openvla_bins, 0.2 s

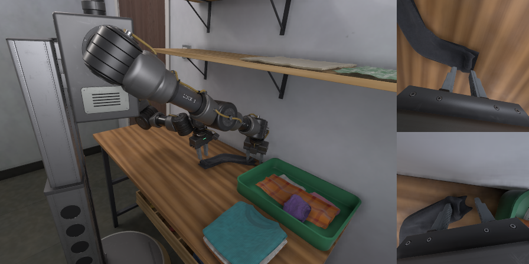R 288 141 1081, 8 78 62, 88 24 -41, 54. L 23 115 1040, 10 86 50, -74 40 -53, 30. Base. Camera 585, 5 -91 -41

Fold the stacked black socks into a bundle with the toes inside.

128 128 128 128 128 128 126 116 112 135 129 134 122 70 128 128 128
